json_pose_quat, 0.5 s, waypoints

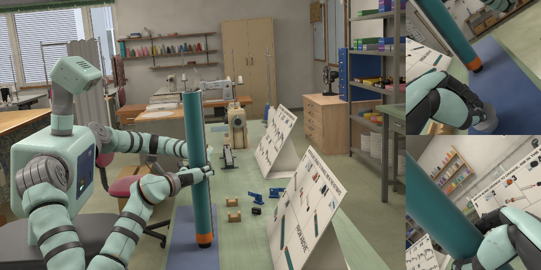R 466 -75 252, 19 98 -3, 98 -19 0, 43, tips 13 10 104, 17 65 105, 4 66 106. L 454 125 59, -18 -21 -96, -27 95 -16, 3, tips 13 -31 105, 17 -47 105, 3 -47 105. Base. Camera 509 -1244 599, -2 98 -21, 100 0 -8
{"right": {"position": [0.466, -0.075, 0.252], "rotation": [0.443, -0.552, -0.457, -0.539], "gripper": 0.043, "thumb": [0.013, 0.010, 0.104], "index": [0.017, 0.065, 0.105], "middle": [0.004, 0.066, 0.106]}, "left": {"position": [0.454, 0.125, 0.059], "rotation": [0.102, 0.127, -0.982, 0.092], "gripper": 0.003, "thumb": [0.013, -0.031, 0.105], "index": [0.017, -0.047, 0.105], "middle": [0.003, -0.047, 0.105]}, "base": [0.000, 0.000, 0.000]}

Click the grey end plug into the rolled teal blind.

{"right": {"rotation": [0.444, -0.552, -0.457, -0.539], "gripper": 0.029, "thumb": [0.015, 0.036, 0.099], "index": [0.017, 0.049, 0.102], "middle": [0.004, 0.056, 0.103]}, "left": {"position": [0.453, 0.116, 0.046], "rotation": [0.105, 0.097, -0.986, 0.089], "gripper": 0.000, "thumb": [0.014, -0.046, 0.099], "index": [0.017, -0.037, 0.101], "middle": [0.003, -0.042, 0.102]}}
